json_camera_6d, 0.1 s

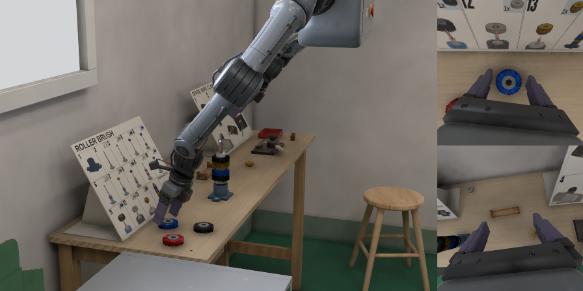R 64 -126 2373, -58 74 35, 25 -24 94, 94. L -154 206 1895, -34 84 42, 50 -22 84, 72. Base. Camera 709, 0 -97 -25
{"right": {"position": [0.064, -0.126, 2.373], "rotation": [-0.772, -0.634, 0.047, 0.255, -0.240, 0.937], "gripper": 0.094}, "left": {"position": [-0.154, 0.206, 1.895], "rotation": [-0.798, -0.494, 0.346, 0.498, -0.217, 0.840], "gripper": 0.072}, "base": [0.000, 0.000, 0.000]}

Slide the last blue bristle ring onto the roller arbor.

{"right": {"position": [0.064, -0.126, 2.373], "rotation": [-0.772, -0.634, 0.047, 0.254, -0.240, 0.937], "gripper": 0.094}, "left": {"position": [-0.154, 0.218, 1.898], "rotation": [-0.796, -0.495, 0.349, 0.501, -0.216, 0.838], "gripper": 0.072}, "base": [0.000, 0.000, 0.000]}
